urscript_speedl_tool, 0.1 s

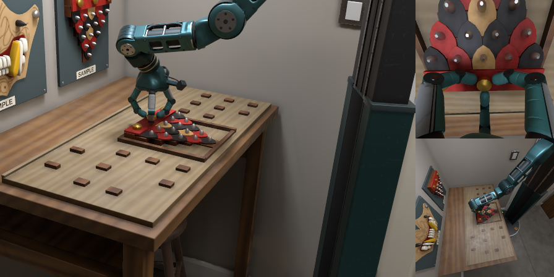R -123 553 1407, 0 100 0, -82 0 -57, 32, tips 0 -25 136, 21 12 136, -21 12 136. Base. Camera 601, 3 39 92, 100 -7 0

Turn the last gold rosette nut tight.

speedl(in_tool([0.003, -0.002, -0.001, -0.01, 0.02, -2.08]), a=5)
rq_move(199)
set_thumb([0.000, 0.000, 0.000])
set_index([0.000, 0.000, 0.000])
set_middle([0.000, 0.000, 0.000])
set_base([0.000, 0.000, 0.00])
